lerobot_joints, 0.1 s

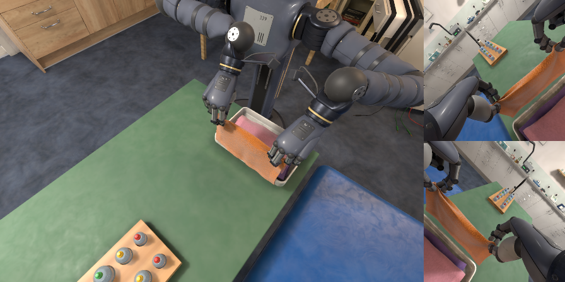R joints 105 -6 -90 80 69 -81 76, 528 175 186, 1 0 -100, 98 22 1, 2, tips 17 41 123, 23 59 125, 7 57 125, -10 43 56, -22 42 51. L joints 80 76 -60 107 80 -75 21, 527 373 187, 0 0 -100, -99 17 0, 5, tips 16 -40 123, 24 -61 125, 6 -59 124, -10 -43 56, -22 -42 51. Torso joints 543. Base. Camera 855 425 679, -41 -37 -83, -66 75 0
{"right_j1.pos": 105.1, "right_j2.pos": -6.1, "right_j3.pos": -90.0, "right_j4.pos": 79.7, "right_j5.pos": 68.5, "right_j6.pos": -80.9, "right_j7.pos": 76.0, "right_grip.pos": 2, "right_thumb_x.pos": 16.6, "right_thumb_y.pos": 41.1, "right_thumb_z.pos": 122.8, "right_index_x.pos": 23.3, "right_index_y.pos": 59.1, "right_index_z.pos": 125.1, "right_middle_x.pos": 6.6, "right_middle_y.pos": 56.8, "right_middle_z.pos": 124.9, "right_ring_x.pos": -10.2, "right_ring_y.pos": 43.3, "right_ring_z.pos": 55.8, "right_little_x.pos": -22.1, "right_little_y.pos": 41.9, "right_little_z.pos": 50.9, "left_j1.pos": 79.5, "left_j2.pos": 75.7, "left_j3.pos": -59.8, "left_j4.pos": 107.5, "left_j5.pos": 80.0, "left_j6.pos": -75.5, "left_j7.pos": 21.4, "left_grip.pos": 5, "left_thumb_x.pos": 16.2, "left_thumb_y.pos": -40.0, "left_thumb_z.pos": 122.6, "left_index_x.pos": 23.6, "left_index_y.pos": -60.7, "left_index_z.pos": 124.8, "left_middle_x.pos": 6.4, "left_middle_y.pos": -59.1, "left_middle_z.pos": 124.1, "left_ring_x.pos": -10.0, "left_ring_y.pos": -43.1, "left_ring_z.pos": 55.9, "left_little_x.pos": -21.8, "left_little_y.pos": -41.8, "left_little_z.pos": 50.9, "t1.pos": 543.2, "forward.pos": 0.0, "left.pos": 0.0, "turn_left.pos": 0.0}

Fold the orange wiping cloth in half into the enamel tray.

{"right_j1.pos": 105.6, "right_j2.pos": -5.5, "right_j3.pos": -88.9, "right_j4.pos": 83.8, "right_j5.pos": 69.2, "right_j6.pos": -82.7, "right_j7.pos": 78.1, "right_grip.pos": 0, "right_thumb_x.pos": 16.2, "right_thumb_y.pos": 50.2, "right_thumb_z.pos": 119.5, "right_index_x.pos": 22.2, "right_index_y.pos": 54.1, "right_index_z.pos": 123.6, "right_middle_x.pos": 6.2, "right_middle_y.pos": 51.4, "right_middle_z.pos": 122.6, "right_ring_x.pos": -10.4, "right_ring_y.pos": 42.7, "right_ring_z.pos": 56.1, "right_little_x.pos": -21.7, "right_little_y.pos": 41.9, "right_little_z.pos": 51.0, "left_j1.pos": 79.4, "left_j2.pos": 78.6, "left_j3.pos": -58.9, "left_j4.pos": 110.8, "left_j5.pos": 82.5, "left_j6.pos": -76.9, "left_j7.pos": 21.5, "left_grip.pos": 0, "left_thumb_x.pos": 15.9, "left_thumb_y.pos": -48.0, "left_thumb_z.pos": 119.4, "left_index_x.pos": 22.7, "left_index_y.pos": -56.6, "left_index_z.pos": 123.2, "left_middle_x.pos": 6.1, "left_middle_y.pos": -55.0, "left_middle_z.pos": 122.4, "left_ring_x.pos": -10.1, "left_ring_y.pos": -43.4, "left_ring_z.pos": 55.7, "left_little_x.pos": -21.2, "left_little_y.pos": -41.0, "left_little_z.pos": 51.5, "t1.pos": 543.2, "forward.pos": 0.0, "left.pos": 0.0, "turn_left.pos": 0.0}
